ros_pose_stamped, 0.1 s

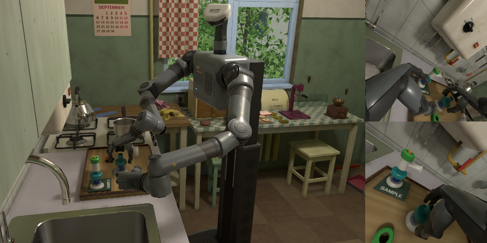R 569 64 80, 6 -3 -100, 89 -45 7, 62, tips 17 7 123, 27 86 125, 6 86 125, -13 40 65. L 596 282 138, -24 -95 -20, -96 22 15, 35, tips 17 -11 124, 27 -81 125, 6 -44 75, -13 -40 67. Camera 864 1374 726, -39 -86 -33, -91 41 2
right_pose: {position: {x: 0.5686, y: 0.0641, z: 0.0796}, orientation: {x: 0.852, y: 0.523, z: 0.015, w: 0.030}}
right_gripper: {position: 0.0621}
right_thumb: {thumb_x: 0.0166, thumb_y: 0.0072, thumb_z: 0.1235}
right_index: {index_x: 0.0271, index_y: 0.0859, index_z: 0.1247}
right_middle: {middle_x: 0.0056, middle_y: 0.0857, middle_z: 0.1248}
right_ring: {ring_x: -0.0132, ring_y: 0.0405, ring_z: 0.0651}
left_pose: {position: {x: 0.5957, y: 0.2815, z: 0.1378}, orientation: {x: 0.521, y: -0.574, z: 0.347, w: 0.528}}
left_gripper: {position: 0.0345}
left_thumb: {thumb_x: 0.0169, thumb_y: -0.0115, thumb_z: 0.1237}
left_index: {index_x: 0.0267, index_y: -0.0811, index_z: 0.1250}
left_middle: {middle_x: 0.0056, middle_y: -0.0439, middle_z: 0.0745}
left_ring: {ring_x: -0.0131, ring_y: -0.0400, ring_z: 0.0667}

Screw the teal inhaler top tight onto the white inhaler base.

right_pose: {position: {x: 0.5682, y: 0.0645, z: 0.0804}, orientation: {x: 0.720, y: 0.693, z: 0.021, w: 0.021}}
right_gripper: {position: 0.0610}
right_thumb: {thumb_x: 0.0166, thumb_y: 0.0080, thumb_z: 0.1235}
right_index: {index_x: 0.0271, index_y: 0.0862, index_z: 0.1247}
right_middle: {middle_x: 0.0056, middle_y: 0.0862, middle_z: 0.1247}
right_ring: {ring_x: -0.0132, ring_y: 0.0405, ring_z: 0.0663}
left_pose: {position: {x: 0.5957, y: 0.2819, z: 0.1375}, orientation: {x: 0.521, y: -0.574, z: 0.347, w: 0.528}}
left_gripper: {position: 0.0348}
left_thumb: {thumb_x: 0.0170, thumb_y: -0.0113, thumb_z: 0.1236}
left_index: {index_x: 0.0271, index_y: -0.0812, index_z: 0.1251}
left_middle: {middle_x: 0.0056, middle_y: -0.0439, middle_z: 0.0739}
left_ring: {ring_x: -0.0132, ring_y: -0.0400, ring_z: 0.0662}
